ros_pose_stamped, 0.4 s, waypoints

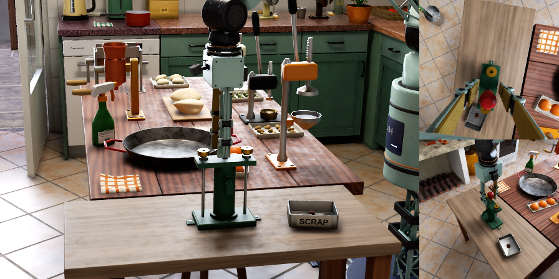R 833 434 983, 1 0 -100, 2 -100 0, 62. Camera 1190 2127 1562, -18 -93 -31, -98 18 1
pose: {position: {x: 0.8333, y: 0.4343, z: 0.9827}, orientation: {x: -1.000, y: -0.012, z: -0.004, w: 0.001}}
gripper: {position: 0.0621}

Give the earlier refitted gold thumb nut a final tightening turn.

pose: {position: {x: 0.7647, y: 0.4336, z: 0.9798}, orientation: {x: -0.998, y: -0.061, z: -0.002, w: -0.003}}
